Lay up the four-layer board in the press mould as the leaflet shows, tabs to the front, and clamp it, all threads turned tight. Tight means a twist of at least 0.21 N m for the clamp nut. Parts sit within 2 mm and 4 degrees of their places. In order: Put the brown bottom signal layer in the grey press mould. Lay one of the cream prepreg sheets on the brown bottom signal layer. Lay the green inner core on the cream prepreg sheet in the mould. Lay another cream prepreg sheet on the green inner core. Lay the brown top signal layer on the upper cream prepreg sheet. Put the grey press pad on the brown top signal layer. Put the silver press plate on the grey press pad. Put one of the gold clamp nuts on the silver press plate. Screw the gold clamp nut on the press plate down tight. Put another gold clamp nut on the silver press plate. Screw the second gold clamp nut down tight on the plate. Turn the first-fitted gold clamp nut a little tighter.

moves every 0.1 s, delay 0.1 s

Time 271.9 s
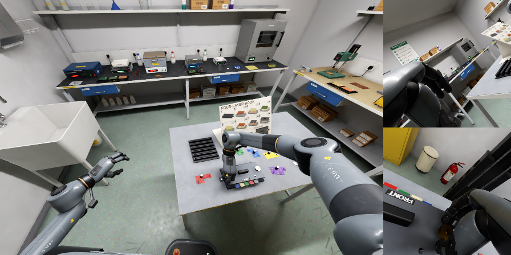C544 R551674327498600501513501401030t517524624i526570625m506570624r487540566e583574295 L415645326529577557464564432046t517485623i526422625m506422625r487460567e398600200 E503545

R498499501500447499500e481482513
R498500501500447499500
R498500501500446499500
R498499501500446499500
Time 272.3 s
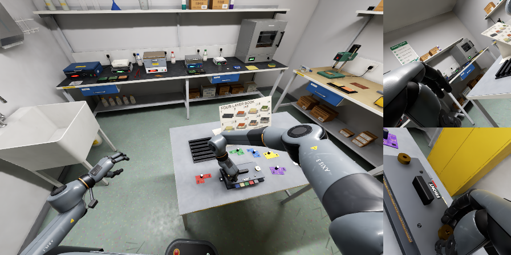C544 R551674327499600500581501442030t517524624i526570625m506570624r487540566e577566300 L415644326529577557464564432046t517485623i526422625m506422625r487460567e398600200 E503545

R498499500500451500500
R498500499500459500500
R499500499500472500500
R500500500500488500500
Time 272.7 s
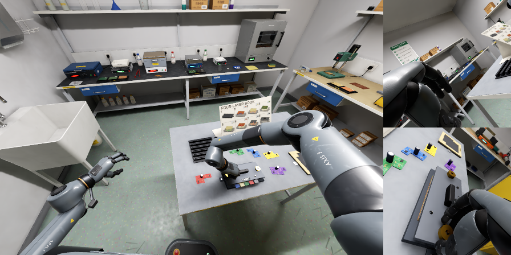C544 R551674327499600500600501507030t517524624i526570625m506570624r487540566e575558302 L415644326529577557464564432046t517485623i526422625m506422625r487460567e398600200 E503545

hold
R499500500500500500500
hold
R500500499t500505500i500495500m500495500
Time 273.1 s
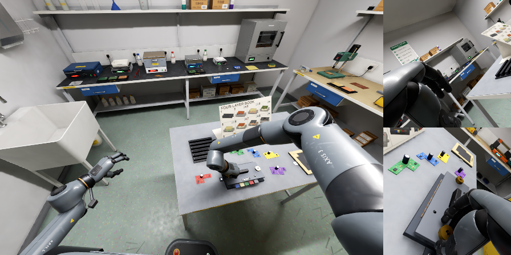C544 R551674327499600500599501513030t517524624i526570625m506570624r487540566e575558301 L415644326529577557464564432046t517485623i526422625m506422625r487460567e398600200 E503545

R501500498i499490500m500490500
Rt500505500
R501500500499500499500t500499500i500498500m500496500
Rt501513497i500495498m500497498r500500499
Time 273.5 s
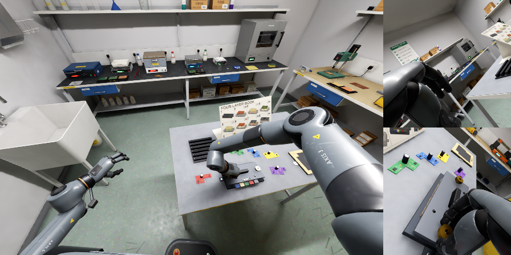C544 R551674327499600500599501513021t516526624i525564625m506563625r487540566e575558302 L415644326529577557464564432046t517485623i526422625m506422625r487460567e398600200 E503545

R500500499500500500500t503526491i499490496m500493496r500500497
R500500499500508500500t503527491i499489496m500492496
R501500500500523500500i499487496m500490496r500500497
R501500500500537500500r500500497
